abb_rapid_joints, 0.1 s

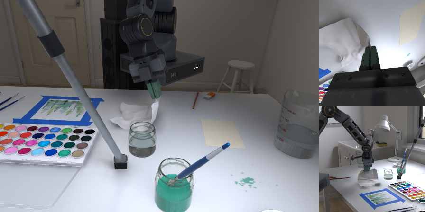R joints 58 29 114 30 41 -23, 331 -322 91, 28 17 -94, 81 48 33, 2. Torso joints 435. Camera 759 -800 358, -59 68 -43, 74 67 5
MoveAbsJ [58.3,28.9,114.0,30.1,40.8,-22.5], vmax, fine, tool0;
g_MoveTo 1.7;
Set_torso [434.7];

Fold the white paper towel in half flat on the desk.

MoveAbsJ [52.3,29.5,114.2,17.2,36.5,-8.8], vmax, fine, tool0;
g_MoveTo 3.4;
